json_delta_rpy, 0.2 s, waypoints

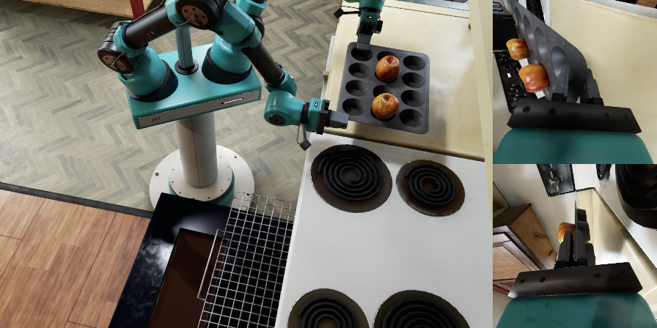R 537 336 1016, 53 85 0, 0 0 -100, 3. L 265 538 1015, 68 -42 -60, -51 32 -80, 21. Camera 1237 -217 1987, -54 20 -82, 32 95 2

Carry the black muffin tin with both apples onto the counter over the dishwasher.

{"right": {"position": {"x": -51.0, "y": 20.7, "z": 0.8}, "rotation": {"roll": 0.8, "pitch": -0.4, "yaw": 1.1}, "grip": 0.00}, "left": {"position": {"x": -49.9, "y": 19.8, "z": -1.8}, "rotation": {"roll": 1.1, "pitch": 1.0, "yaw": 0.0}, "grip": 0.00}}
